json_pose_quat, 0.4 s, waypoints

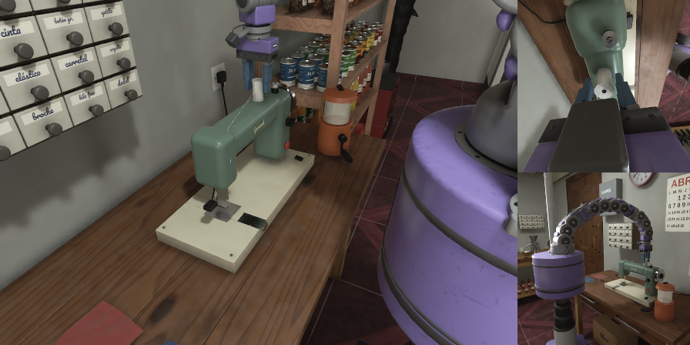R 639 -62 287, 0 0 -100, -94 -35 0, 42. Camera -16 503 596, 63 -54 -56, -66 -75 -1
{"arm": {"position": [0.639, -0.062, 0.287], "rotation": [0.001, -0.823, 0.568, 0.001], "gripper": 0.042}}

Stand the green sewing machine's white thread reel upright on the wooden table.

{"arm": {"position": [0.639, -0.062, 0.277], "rotation": [0.001, -0.825, 0.566, 0.000], "gripper": 0.037}}
